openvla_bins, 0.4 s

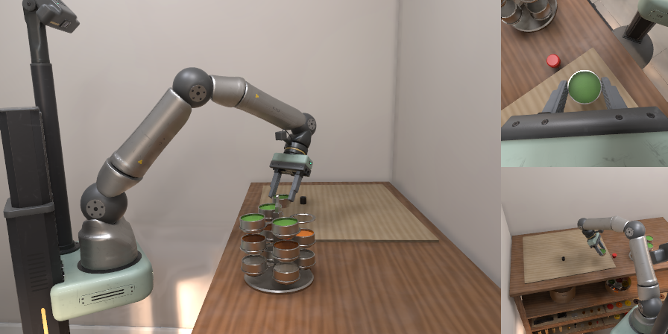R 88 80 1135, -31 90 -30, -82 -9 57, 52. Base. Camera 406, -3 -98 -19

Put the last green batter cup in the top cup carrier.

137 114 41 128 128 128 101 128 128 128
